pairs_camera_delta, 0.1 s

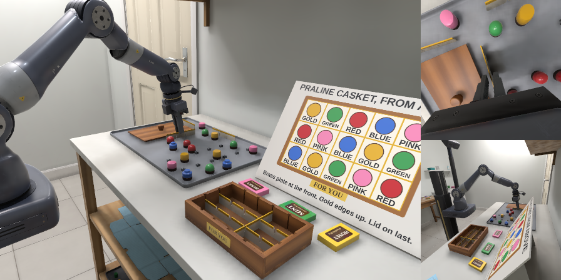R -120 -42 1154, 14 89 43, 59 28 -76, 13. Base. Camera 393, 1 -94 -34

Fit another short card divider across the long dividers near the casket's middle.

position x=+1 y=+8 z=+4 | base forward=+0 left=+0 turn_left=+0.0
